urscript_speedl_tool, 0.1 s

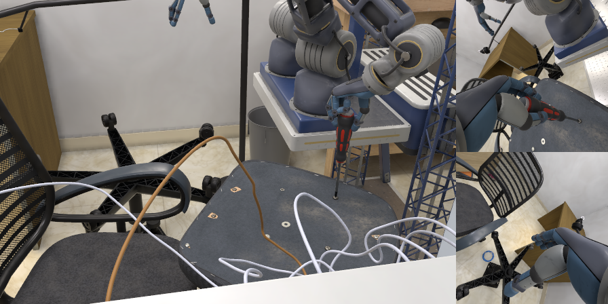R -89 337 1221, 0 100 0, -98 0 -18, 81, tips 13 -10 103, 18 89 104, 3 90 105, -11 90 102. L 243 440 857, -4 100 2, 73 4 -68, 20, tips 12 -21 104, 20 -51 105, 4 -55 105, -8 -37 46. Camera 1289, 0 51 86, 100 -1 0

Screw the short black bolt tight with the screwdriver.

speedl(in_tool([0.000, 0.000, 0.000, 0.00, 0.00, 0.00]), a=5) # right
rq_move(0) # right
set_thumb([0.000, 0.000, 0.000]) # right
set_index([0.000, 0.000, 0.000]) # right
set_middle([0.000, 0.000, 0.000]) # right
set_ring([0.000, 0.000, 0.000]) # right
speedl(in_tool([0.000, 0.000, 0.000, 0.04, 0.10, 1.47]), a=5) # left
rq_move(241) # left
set_thumb([0.000, 0.000, 0.000]) # left
set_index([0.000, 0.000, 0.000]) # left
set_middle([0.000, 0.000, 0.000]) # left
set_ring([0.000, 0.000, 0.000]) # left
